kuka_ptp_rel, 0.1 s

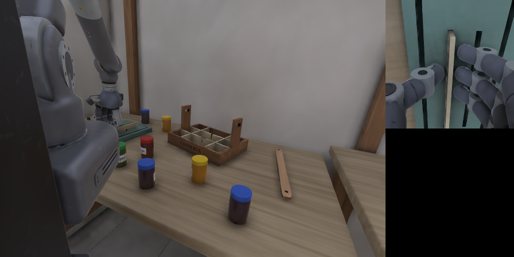R joints -16 39 -12 104 9 41 -73, 611 81 62, 5 7 -100, 59 80 9, 13, tips 0 -19 176, 30 18 178, 0 17 178, -30 17 178. Torso joints 762. Base. Camera -227 -222 364, 94 -8 -33, -7 -100 5

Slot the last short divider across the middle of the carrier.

PTP_REL {A1 0.01, A2 0.06, A3 0.03, A4 0.06, A5 0.08, A6 -0.15, A7 0.00}
GRIP(3.9)
SET_thumb({thumb_x 0.0, thumb_y 1.0, thumb_z 0.0})
SET_middle({middle_x 0.0, middle_y -1.0, middle_z 0.0})
SET_ring({ring_x 0.0, ring_y -1.0, ring_z 0.0})
